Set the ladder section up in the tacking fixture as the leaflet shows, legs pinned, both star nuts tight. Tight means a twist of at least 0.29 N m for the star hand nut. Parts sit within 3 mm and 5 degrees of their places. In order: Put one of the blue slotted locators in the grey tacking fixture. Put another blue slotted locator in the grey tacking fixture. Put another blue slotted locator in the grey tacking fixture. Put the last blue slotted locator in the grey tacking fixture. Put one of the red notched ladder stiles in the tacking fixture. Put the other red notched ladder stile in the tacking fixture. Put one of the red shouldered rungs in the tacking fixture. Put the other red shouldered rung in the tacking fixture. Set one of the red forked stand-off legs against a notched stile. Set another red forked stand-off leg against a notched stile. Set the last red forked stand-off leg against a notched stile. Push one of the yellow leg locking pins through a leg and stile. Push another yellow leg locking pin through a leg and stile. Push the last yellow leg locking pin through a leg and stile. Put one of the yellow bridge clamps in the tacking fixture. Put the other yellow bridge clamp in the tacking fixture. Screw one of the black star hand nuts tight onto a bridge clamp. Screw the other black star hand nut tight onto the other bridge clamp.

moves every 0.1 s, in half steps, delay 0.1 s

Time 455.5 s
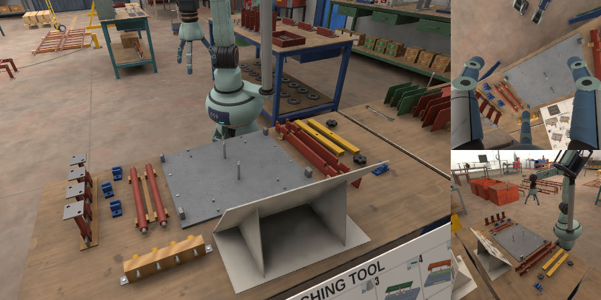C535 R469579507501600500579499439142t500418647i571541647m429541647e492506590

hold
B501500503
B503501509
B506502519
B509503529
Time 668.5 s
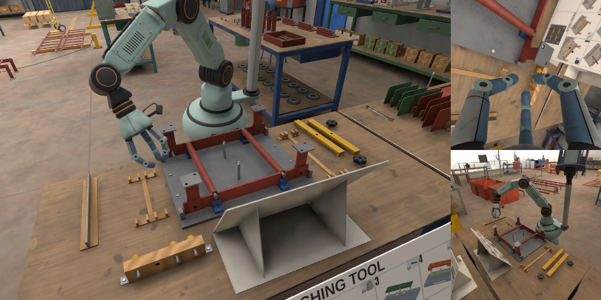C535 R447614401545586475520463409031t500477646i521512646m479512647e464526487

R509514392
R509522394499500498500
R508536407
R506550422500500500500
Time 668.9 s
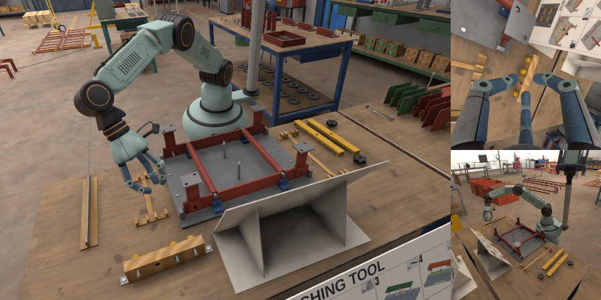C535 R449618378545586477521464409031t500477646i521512646m479512647e460543471

R504560445
R503572464
R499584482
R498592494500500500500
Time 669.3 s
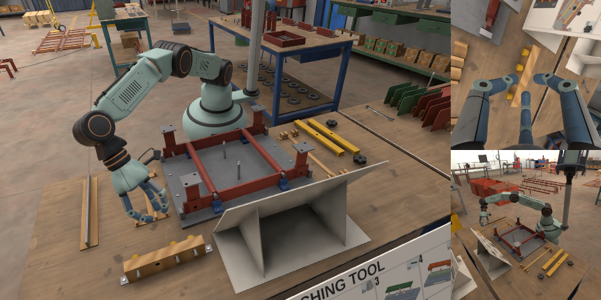C535 R450632368545586477521465409031t500477646i521512646m479512647e457560461

R498580499
R499560498
R504542499
R505528497
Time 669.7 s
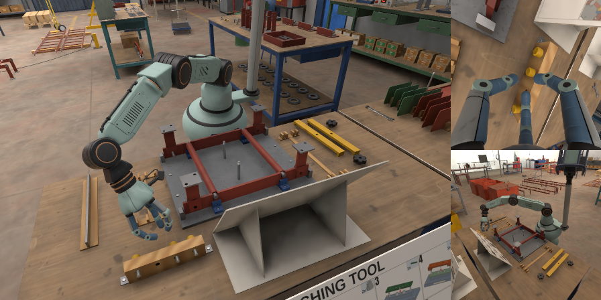C535 R450649367545586477521465409031t500477646i521512646m479512647e456569457

R503512497
R502504499
hold
hold
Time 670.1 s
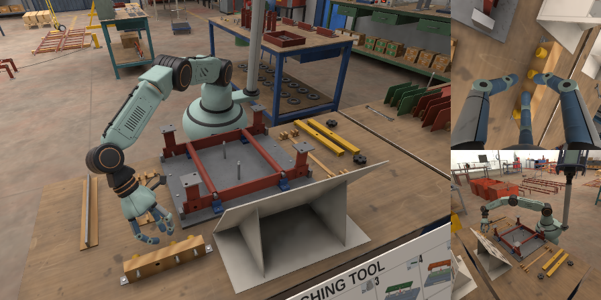C535 R451650367545586477521465409031t500477646i521512646m479512647e456570457

R515514496501500498500
R528528495
R529534492
R521530492
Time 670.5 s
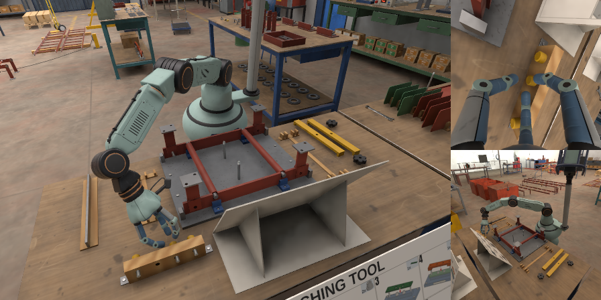C535 R455654366546586478520465408031t500477646i521512646m479512647e457572456

R511520495
hold
hold
R500500500
Rt500505500i496498500m504498500
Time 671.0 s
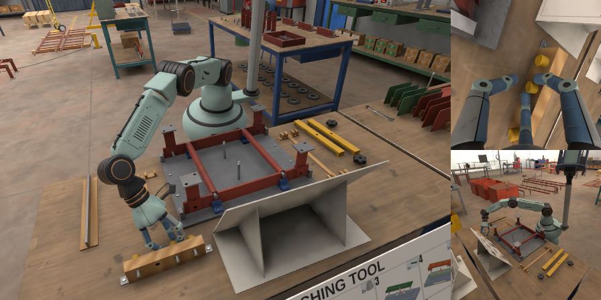C535 R457658365546586478520465408031t500477646i521512646m479511646e459574455

R501500498
Rt500505500m504498500
R501500498t500505500i496498500m505498500
Rt500505500i496498500m500501500
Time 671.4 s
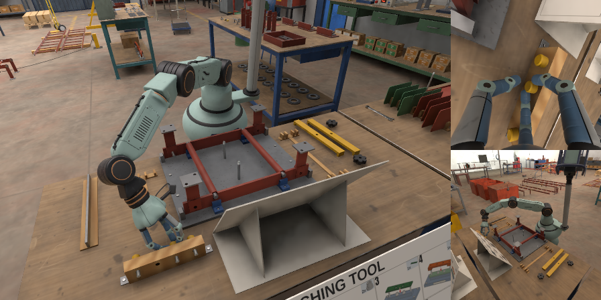C535 R457658365546586478520465408023t500482646i517510646m482509647e459574455

R501500498t500505500i500501500
Rt500505500i501501500
Rt500505500
Rt500505500
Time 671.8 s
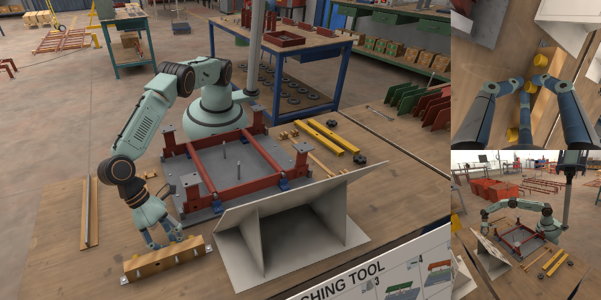C535 R457658364546586478520465408018t500488647i517510647m482508646e459575455

Rt500505500
Rt500505500
Rt500501499i497499499m502501499
Rt500503497i492496496m507498497
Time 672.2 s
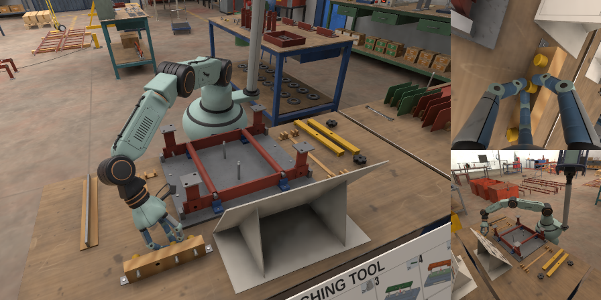C535 R457658364546586478520465408015t500494647i518510647m482508646e459575455

Rt500507495i486492493m513495494
Rt500510494i483491491m517493492
Rt500507496i487493494m514495494
Rt500505497i490495495m511496495
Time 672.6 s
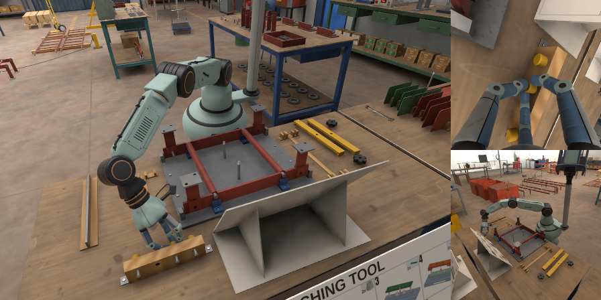C535 R457658364546586478520465408010t500496644i515508646m484507645e459575455

Rt500504498
Ri489496495
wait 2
R493500519
R484500540
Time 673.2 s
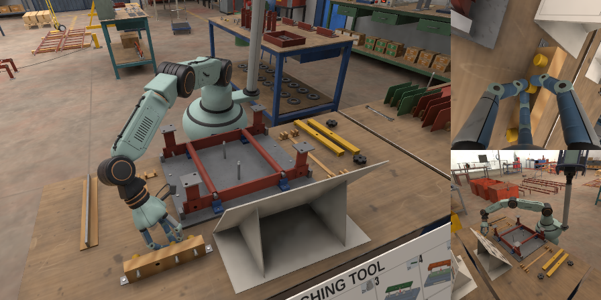C535 R457658365546586478520465408011t500495645i515508646m484506645e459575455

R482500550
R484500548500500500500
R486494533
R493484519
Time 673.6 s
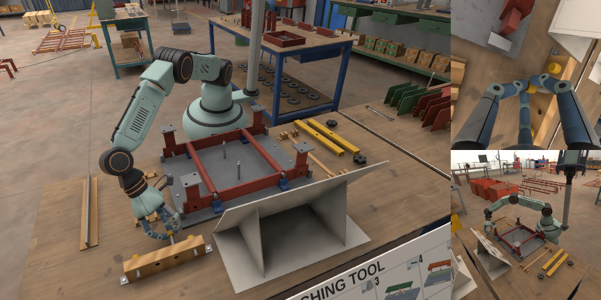C535 R453658375546586477520465409011t500495645i515508646m484506645e458565459

R496460509m512497495
R499436502
R500420500t500505497i488496494
R500418500t500507496i487495493m514496493
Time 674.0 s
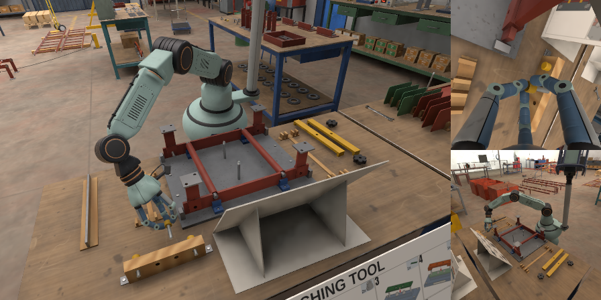C535 R453647376546586477520465409011t500495645i515508646m484506646e458558462

R501434502499496502500i485494492m516495492
R502454499497492503500t500508496i484493492m517494492
R504468499497492503500
R506476498499492502500
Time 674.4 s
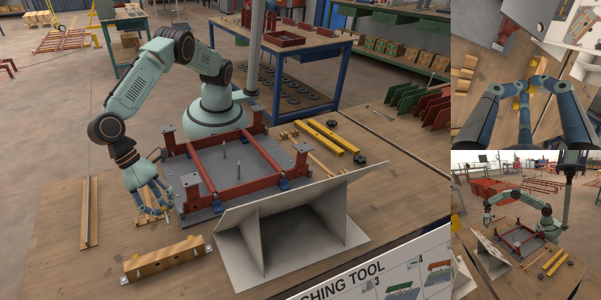C535 R453634376545586477524464410010t500496644i515508646m484506645e460552465

R510474497497490505500
R512470497495488505500
R512474499497488505500
R512480499497490503500
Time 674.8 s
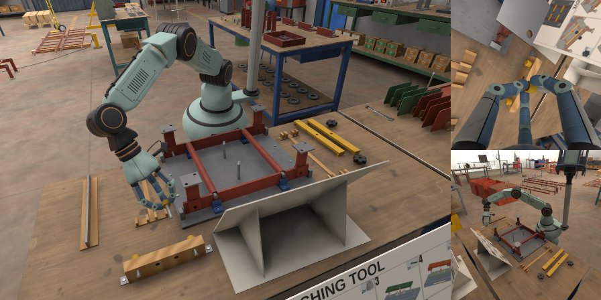C535 R455628376544587479532463413010t500496645i515508646m484506646e461549466

R517480495497488503500
R523476494495486505500
R530476494494482508500
R534478495494480508500
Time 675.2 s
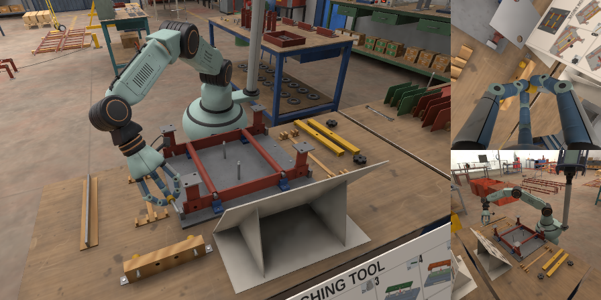C535 R459623375543588480542461418010t500496645i515508646m484506646e464548466

R535482493496480507500
R533484493496480507500
R535488493494480508500
R533490493494480508500
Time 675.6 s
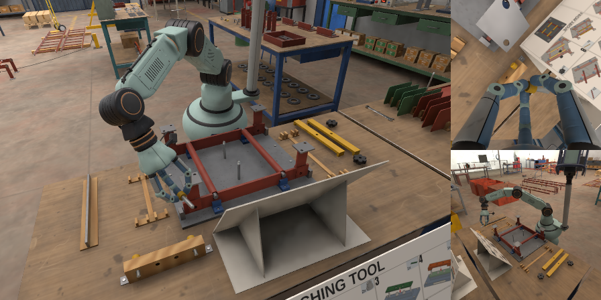C535 R467620374540590483557461427010t500496645i515508646m484506646e468546465

R528492495495484505500t500507496i484494492m517495491
R522494496497486505500
R528494495495482505500
R537496492494478508500
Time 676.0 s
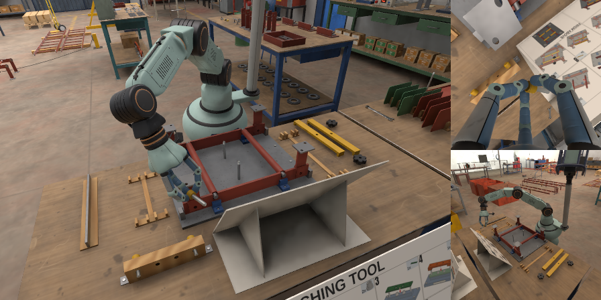C535 R473618373537592485568462437010t500496645i515508646m484506645e472546465

R545496490492472510500
R549496491492466510500
R555498490492462510500
R561500490493458512500
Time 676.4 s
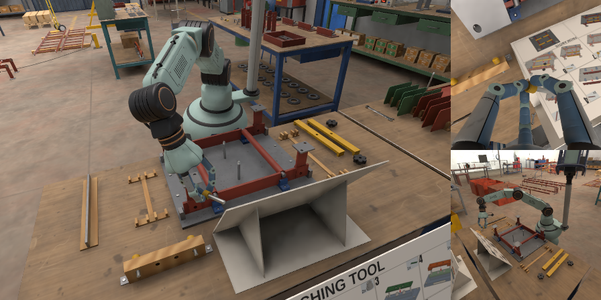C535 R483617371534593488583465457010t500496645i515508646m484506645e477547463

R560500492493458512500
R550498495494464510500
R534498497495474505500
R522500498497482503500
